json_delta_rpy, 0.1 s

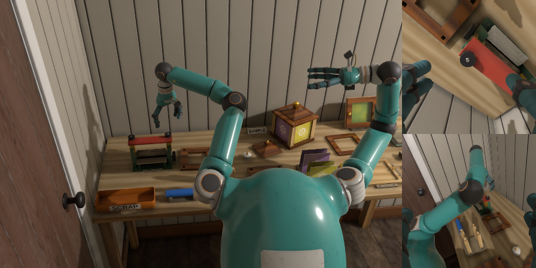R 311 -123 1294, 22 96 -19, 96 -25 -16, 126, tips 0 -75 146, 12 74 147, -12 74 147. L 502 401 1022, 9 3 -100, -67 75 -3, 86, tips 0 52 145, 12 -51 147, -12 -51 147. Base. Camera -812 234 1878, 81 2 -58, 0 -100 -3

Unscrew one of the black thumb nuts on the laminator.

{"left": {"position": {"x": 3.5, "y": 1.4, "z": -4.0}, "rotation": {"roll": -0.2, "pitch": 1.3, "yaw": -7.1}, "grip": 0.69}}
